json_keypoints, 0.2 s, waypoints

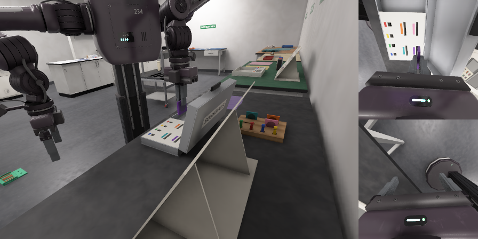R 348 -364 93, 0 0 -100, -100 0 0, 110. L 432 52 180, 0 0 -100, 91 41 0, 6. Base. Camera 959 -244 388, -80 43 -42, 49 87 -5
{"right": {"points": [347.6, -364.2, 213.1, 412.9, -364.1, 93.3, 282.9, -364.4, 92.9]}, "left": {"points": [432.5, 51.2, 300.0, 444.0, 57.2, 180.0, 420.2, 46.5, 180.0]}, "base": [0.0, 0.0, 0.000]}

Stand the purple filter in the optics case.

{"right": {"points": [347.5, -362.7, 214.2, 413.1, -363.1, 94.4, 283.1, -363.2, 93.9]}, "left": {"points": [436.2, 28.3, 257.3, 444.5, 33.8, 137.3, 426.9, 24.2, 137.4]}, "base": [0.0, 0.2, 0.000]}
